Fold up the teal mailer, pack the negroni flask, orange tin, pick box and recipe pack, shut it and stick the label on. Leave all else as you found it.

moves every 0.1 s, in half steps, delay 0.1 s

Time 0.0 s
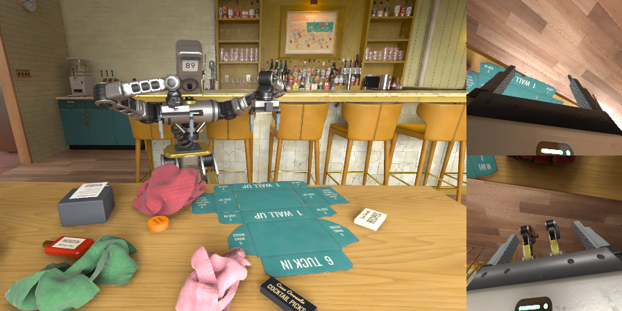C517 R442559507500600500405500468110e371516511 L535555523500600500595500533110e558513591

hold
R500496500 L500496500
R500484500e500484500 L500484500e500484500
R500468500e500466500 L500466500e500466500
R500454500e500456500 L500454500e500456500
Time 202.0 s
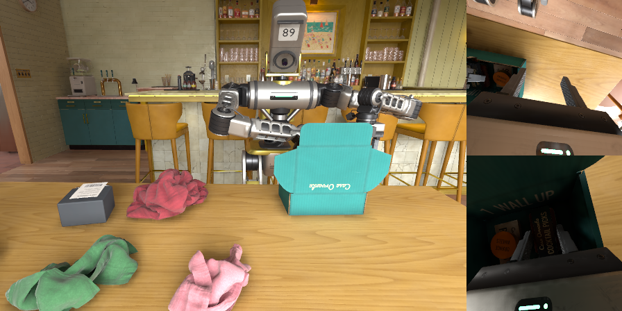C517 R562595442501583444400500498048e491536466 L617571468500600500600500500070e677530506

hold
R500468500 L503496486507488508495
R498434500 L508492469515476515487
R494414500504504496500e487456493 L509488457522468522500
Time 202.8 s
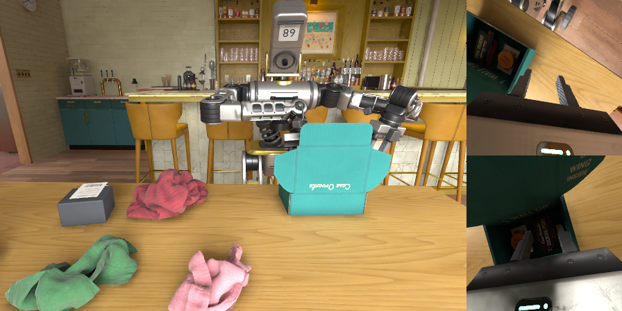C517 R554573442509591459402516513048e477528468 L620567454472594520590519539046e674532502

R426468508547538456500 L506488449526460526500
R428468507547538456500 L506488449526460526500
R428466507547538456500 L504488448526460526496
R438464501547538456500 L502488448526460526500
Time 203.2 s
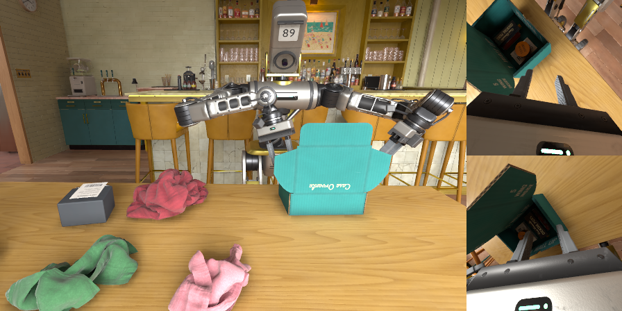C517 R538565444532594486420535549042e456531479 L621564443447581525570524568042e671534497

R451462494547536454494 L500490448526460526500
R467460482549536454500 L500492448526460524500
R480458473549536456500 L502490446526460524500
R497458462547536456500 L502490446524460526500
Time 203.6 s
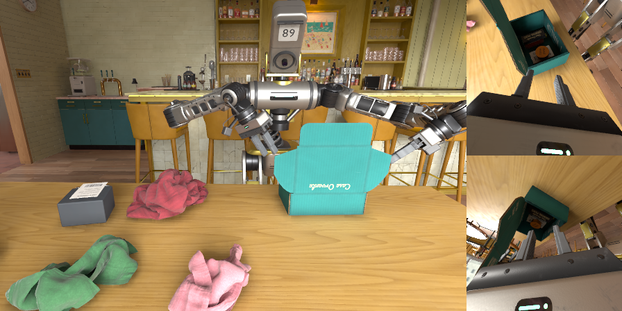C517 R530558441558582503446535577036e448534486 L621562433428566522545520587042e667536493

R511456453547538456500e510514495 L502490446524460526500
R522454446547538456500e517514489 L502490446526460526500
R526454442545536457500e521516486 L504490446526462524500
R524460444541532461500e521516486 L504492452522468522500
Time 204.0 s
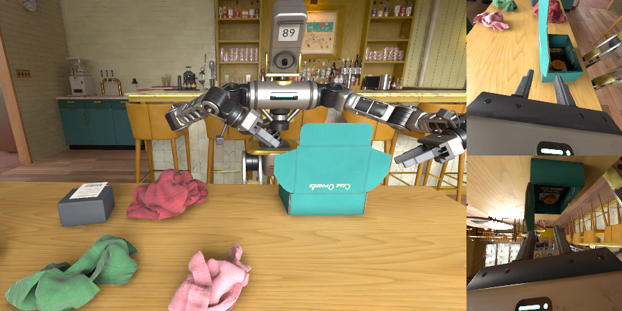C517 R534546429585552507484513598036e451538485 L622560419411545507511506599042e661538487

R519466452534528467500 L503492462517474517500
R512480473519516481500 L500496478509484509500
R505492492506506494500
hold
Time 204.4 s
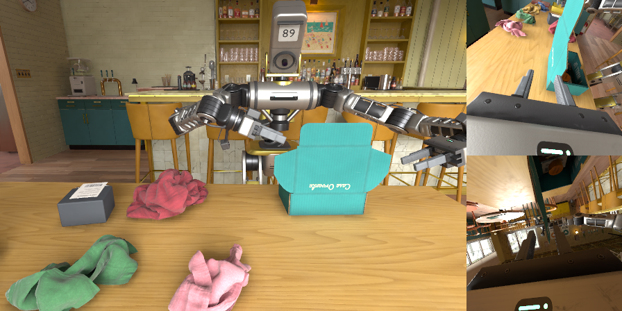C517 R536542423593537503498498600036e454540483 L622559414407537499498498600042e660539486

hold
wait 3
R500502500
hold
hold
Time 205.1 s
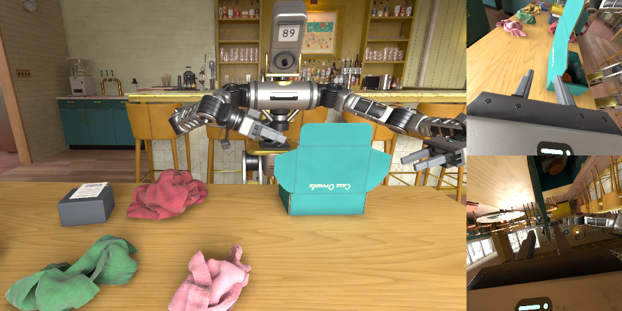C517 R536542423593538502498498600036e453540483 L622559414407537499498498600042e660539486

hold
R522508500 L488500501
R546516501 L476500500
R560522502 L470500500e504500506
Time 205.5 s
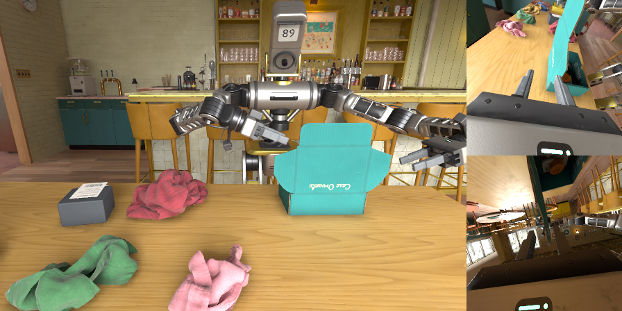C517 R539543423593538502498498600036e454540483 L620559414407538499498498600042e660539486

R564524499 L468498500
R558522500 L470498502
R548520498 L472502502
R528512500 L484500501
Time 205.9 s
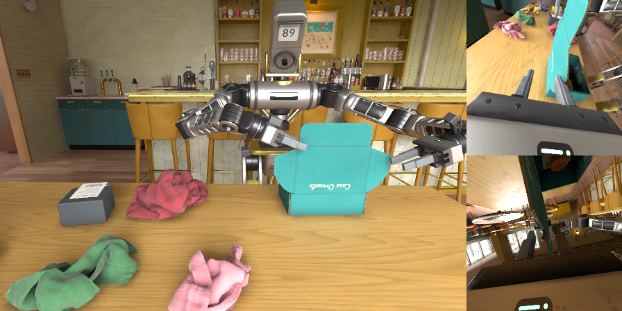C517 R553548423593538503498498600036e462543479 L613559414407538499498498600042e661540487

hold
hold
R500500500500500500464 L500500500
hold
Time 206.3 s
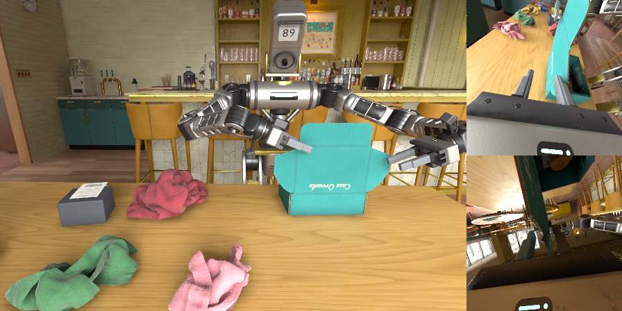C517 R555549423593538502498498600036e463543478 L612558415407537499498498600042e661541487

hold
hold
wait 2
L494500525
L486500549
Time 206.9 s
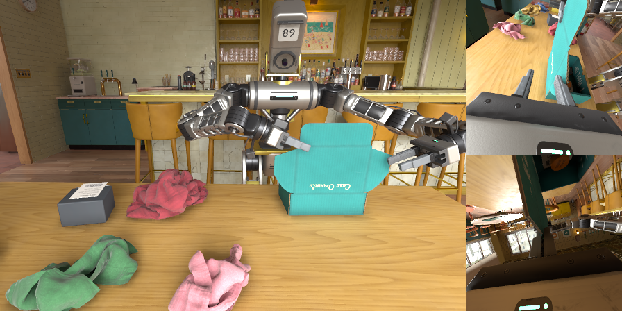C517 R555549423593538503498498600003e463543478 L612558415407537499498498600042e661541487

L474498556
R500498498 L459498547
L444498530
L437500515
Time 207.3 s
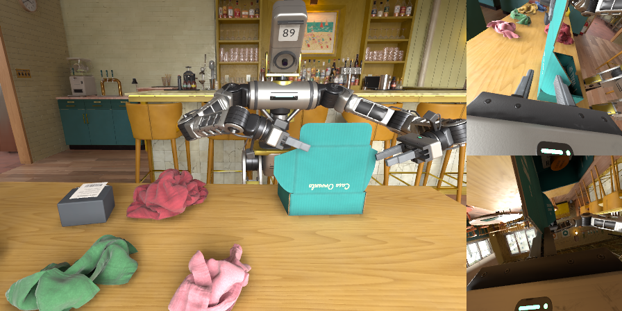C517 R554549423592538504497498600003e463543478 L606558426407538499498498600042e668543498

L436500503
L443500494
L463500491
L487500489500500500479
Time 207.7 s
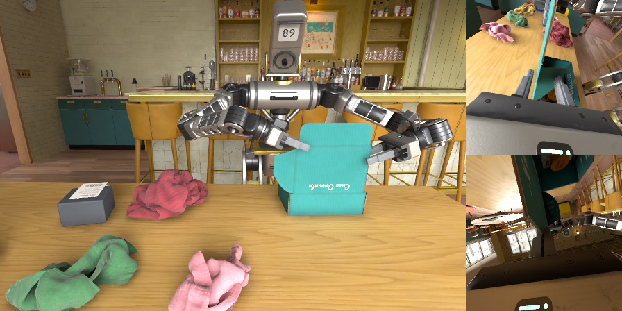C517 R554549423592538503498498600003e462543478 L595558426407538499499498600042e666545496

L499500490
L501500490500498500500
L502500494
hold
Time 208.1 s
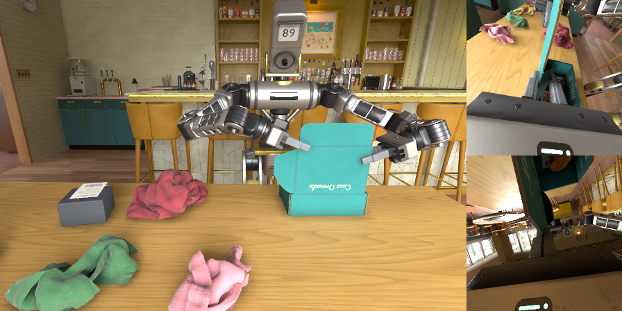C517 R555549422592538501499499600003e462543479 L593558424407538499499498600021e664545494

hold
L502500498500498500479
hold
L502500500500500500500
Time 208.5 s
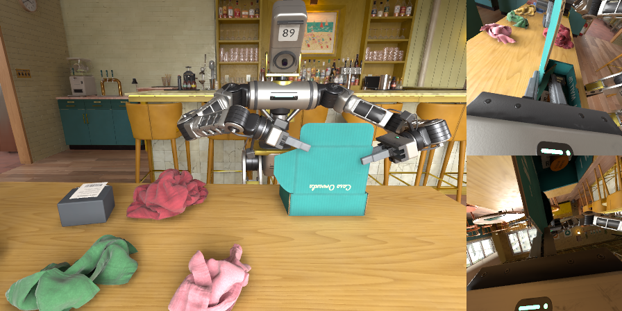C517 R555549423592538502498499600003e462543479 L593558424407538499498498600007e664545494

hold
hold
hold
R500500500500500498516
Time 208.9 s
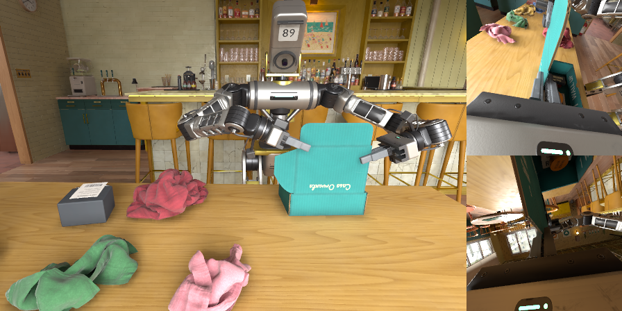C517 R555549423592538503498498600003e463543478 L593558424407538500499498600005e664545493

hold
L500500500
hold
R484496499
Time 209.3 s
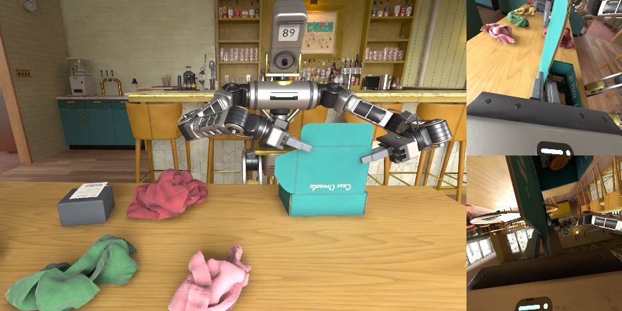C517 R555549423593537503497498600019e463544478 L593558424407538499498498600005e664545494

R458486499
R435482491
R426484477
R437506469500500500490
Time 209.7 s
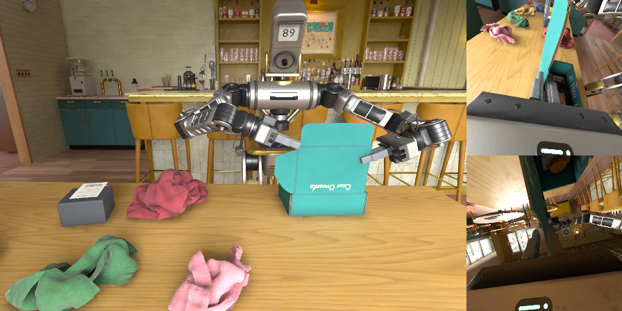C517 R545546421593537503498498600019e459543480 L593558424407538499498498600005e664545494

R460540471
R479562486
R491560511
R501542534e474516528
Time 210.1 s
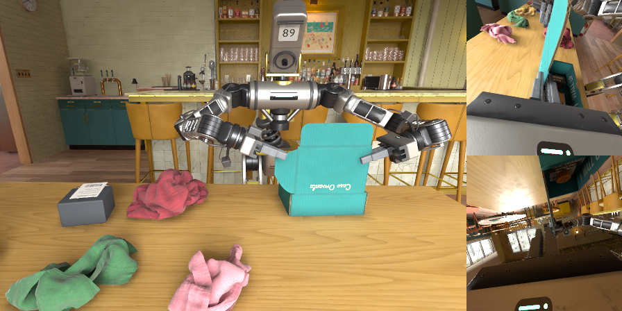C517 R537554417593537503497498600007e459544481 L593558424407538499498498600005e664545494

R510520549e466508531
R522506553e474508526
R538504547
R549502534
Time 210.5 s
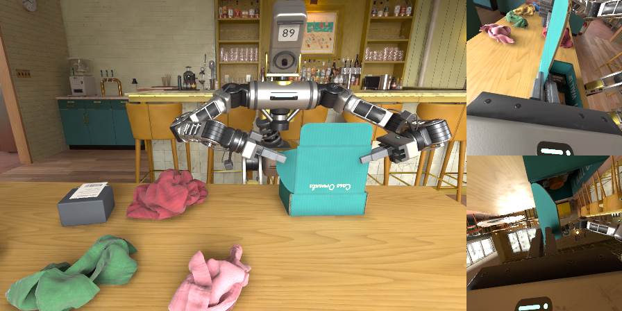C517 R541558427593537502498499600007e453547488 L593558424407538500500499600005e664545493

R554502522
R546506521492498501500 L498502506492496501500
R526510530474500500500 L498502522474496500500
R511516539460500499500 L495506538460500499500e536502553
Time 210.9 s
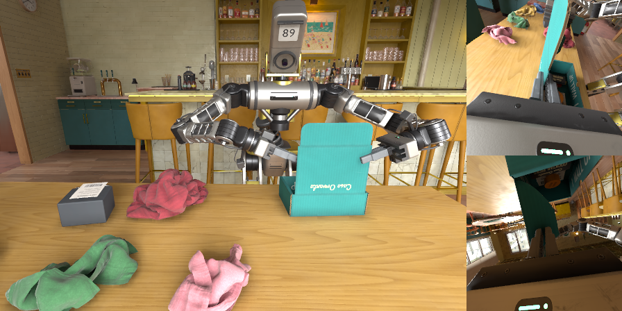C517 R548559432593537499499507600007e453549489 L594558426407538496498508600005e667546497

R505520542454498499500 L495510542454500499500e539500561
R505522540452498500500 L495514542452500500500
R505524538452498500500 L497516540454500501500
R505528536452498500500 L497520538454500501500
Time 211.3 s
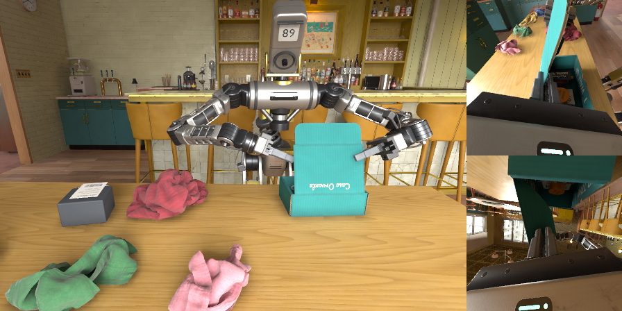C517 R548564441593534486499541591007e447553499 L593561435408535483498541591005e674546510

R504532532454500499500 L495524538454500499500
R504534530454500499500 L497528536454502499500
R504534526452498500500 L497530534454502501500
R504536522452498500500 L496532530454500501500
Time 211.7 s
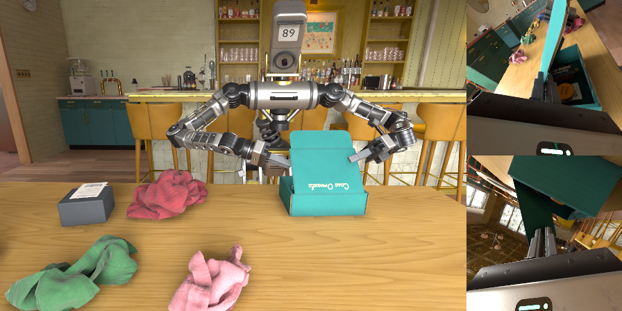C517 R548570446593528476499566575007e444557506 L593565442408529473499567575005e677546519

R503538518456500499500 L496532526456500501500
R503528514466500499500 L498526520466500501500
hold
R504502500
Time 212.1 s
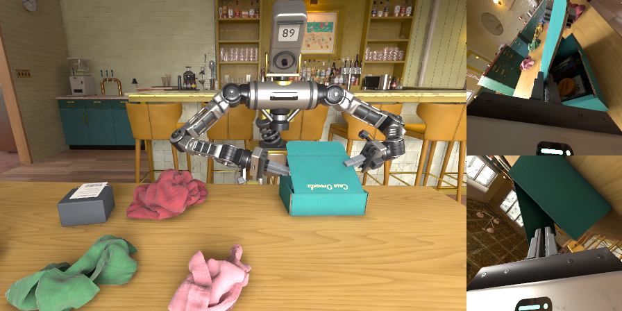C517 R548577450593520469499585553007e445565517 L593571447408521466499584553005e677551529

hold
hold
R478478502500498500500
R456456503
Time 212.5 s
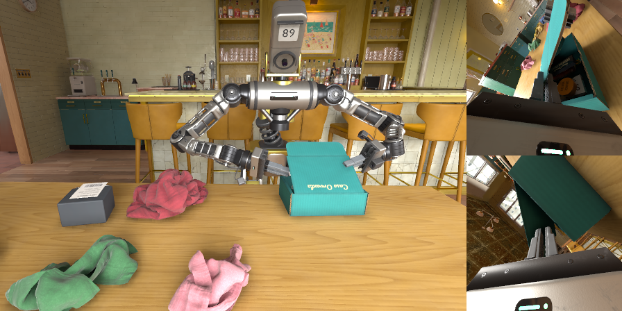C517 R547576450593520470499585553007e444564517 L593571447408521466499584554005e677551529

R467426509
R497412516498498504500e466438480
R528422520489494519500e480434449
R544446521481488536500e503450430
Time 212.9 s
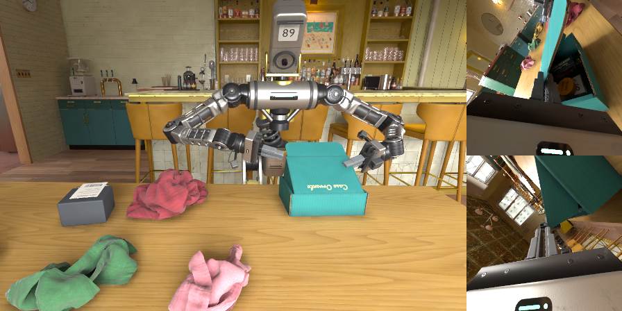C517 R545560453593525471492586550007e438552513 L593571447408521466500585553005e677551528

R553466518476484548500
R555480516472482556500
R555488512470482558500
R555488510470484558500
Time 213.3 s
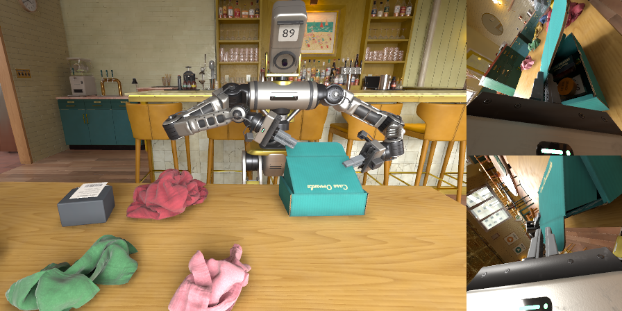C517 R555555456583550475458585532007e443547498 L593571447408521466500585553005e677551528

R555486510470484558500
R553486512470482556500
R553490514474484552500
R553496518477486544500
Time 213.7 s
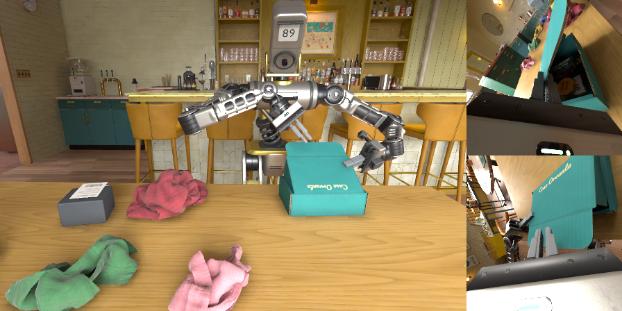C517 R567552459559575470423564507007e464538476 L593571447408521466500585553005e677551528

R554512524486492527500
R548526530495496510500
R534540532
R520552531e518520501
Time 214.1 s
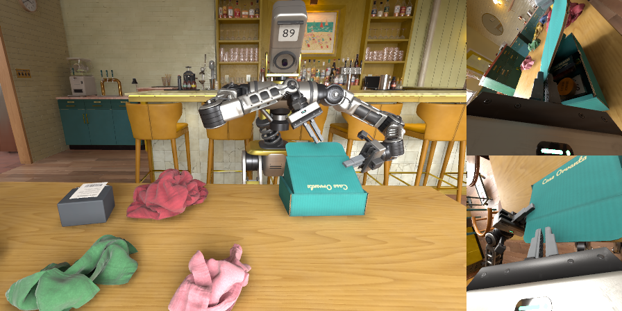C517 R578556465547581465413550498007e485532466 L593571447408521466500585553005e677551528

R510560521e504528506
R505566510502500500500
R503566490
R502562472
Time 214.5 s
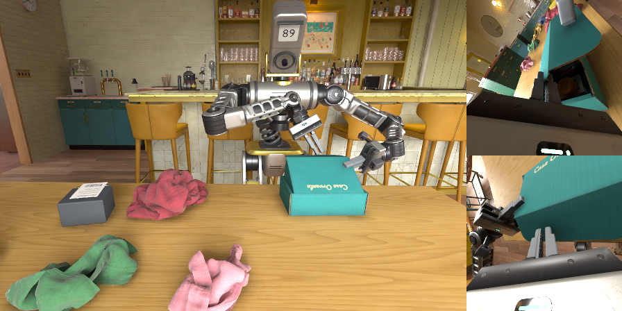C517 R579567467547581465413550498007e486536467 L593572447408521467501585552005e677551529

R503548456
R502536448 L496496498500498504500
R501528462 L494500502494500504500
R499522484 L495508510486502503500
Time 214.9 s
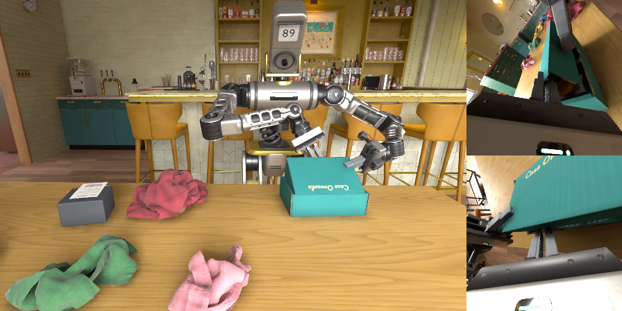C517 R580577458547581466413550498007e483542469 L593572446409521465500586551005e677551529

R498520498 L495512514482504503500
R498520500e494506504 L497514514482504503500
R498518500 L497516512482504503500
R500516502 L497516512482504503500
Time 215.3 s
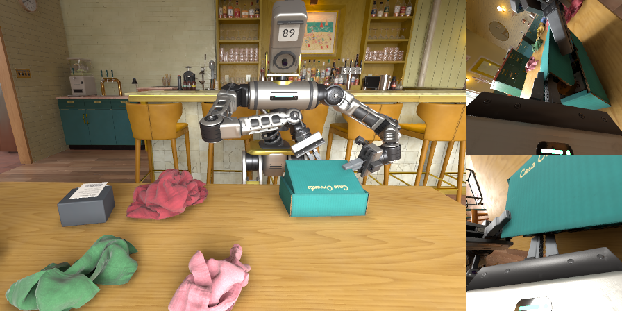C517 R580581459547581466413550498007e483544470 L593575448409516463500592540005e675556533

R508508505 L497512510484502503500
R519498509 L499510508488502503500e493514509
R517502507 L498508506490502503500e494510504
R508514503 L498506506492504503500e492514507
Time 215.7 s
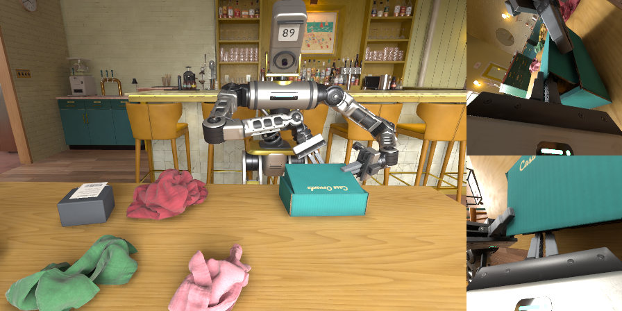C517 R583582461547581466413550498007e486545470 L593577449409512461500595531005e673559535

R504520502 L498506506492502503500
R502522502 L498506506492502503500
R498520498
R496516496 L498502504
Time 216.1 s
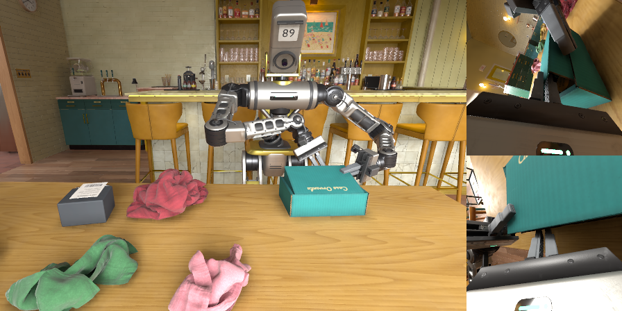C517 R584585463548580465414551497006e486547471 L593578449409511460501596526005e672561536

L498502504498504504500
L498500504
hold
L498498504500504504510
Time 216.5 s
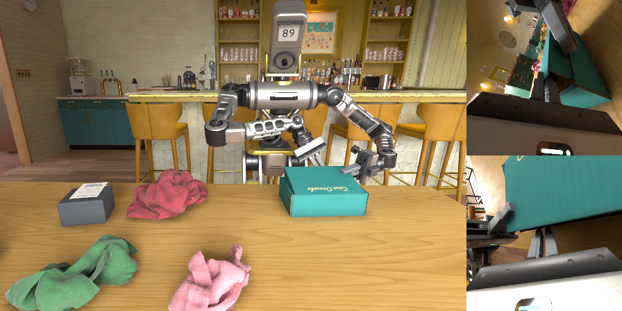C517 R584585463548581466414551497006e486547471 L593579449409511460501597526005e672561536

L500496504
L506496502
L528498500
L552500500
